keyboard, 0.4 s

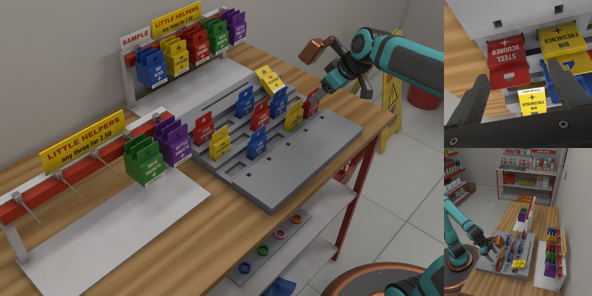R 301 737 1037, -35 88 32, -68 0 -73, 69. Camera 854, 1 68 74, 100 -2 0

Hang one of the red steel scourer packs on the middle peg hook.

> d6 f1 w8
